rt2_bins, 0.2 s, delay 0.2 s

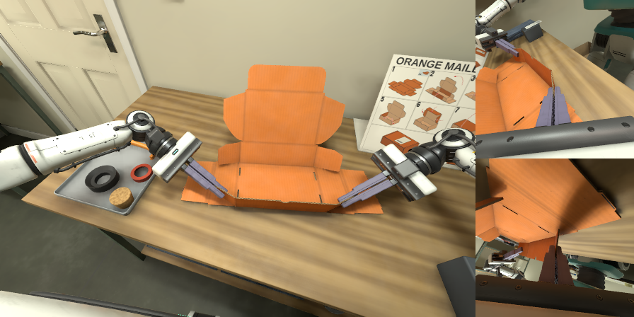R 428 -218 855, -38 77 -51, -82 -53 -20, 2. L 409 96 854, -29 -81 -51, -88 44 -19, 2. Base. Head 9 49. Camera 147 12 1296, 65 10 -75, 15 -99 0

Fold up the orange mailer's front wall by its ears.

0 130 133 129 115 119 162 255 130 124 129 141 123 96 255 128 128 128 128 128
